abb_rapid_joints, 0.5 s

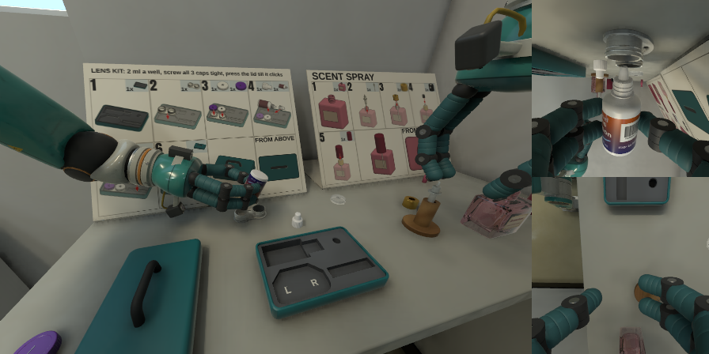R joints 102 100 -87 142 96 -75 60, 313 -289 131, -1 0 -100, 100 6 -1, 32, tips 0 -25 145, 12 24 147, -12 24 147. L joints 108 39 -129 85 -129 -48 120, 464 -63 66, -13 -95 -27, 99 -14 0, 26, tips 0 22 145, 12 -21 146, -12 -21 146. Torso joints 445. Base. Head -14 26. Camera 194 -23 216, 87 -22 -44, -25 -97 0
T_ROB_R: MoveAbsJ [102.3,99.8,-87.0,141.7,96.5,-75.0,59.9], vmax, fine, tool0;
T_ROB_R: g_MoveTo 32.0;
T_ROB_R: Set_thumb [0.0,-25.1,145.5];
T_ROB_R: Set_index [11.5,24.0,146.7];
T_ROB_R: Set_middle [-11.5,24.0,146.7];
T_ROB_L: MoveAbsJ [107.5,38.6,-129.0,85.4,-128.5,-47.8,120.3], vmax, fine, tool0;
T_ROB_L: g_MoveTo 25.7;
T_ROB_L: Set_thumb [0.0,21.8,145.1];
T_ROB_L: Set_index [11.5,-20.8,146.4];
T_ROB_L: Set_middle [-11.5,-21.1,146.4];
Set_torso [444.9];
Set_base [0.0,0.0,0.0];
Set_head [-14.2,25.8];

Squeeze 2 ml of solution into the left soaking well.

T_ROB_R: g_MoveTo 32.2;
T_ROB_R: Set_thumb [0.0,-25.9,145.5];
T_ROB_R: Set_index [11.5,24.1,146.7];
T_ROB_R: Set_middle [-11.5,23.7,146.5];
T_ROB_L: g_MoveTo 11.2;
T_ROB_L: Set_thumb [0.0,9.2,140.8];
T_ROB_L: Set_index [11.5,-10.2,142.7];
T_ROB_L: Set_middle [-11.5,-10.3,143.4];
Set_head [-14.3,25.7];
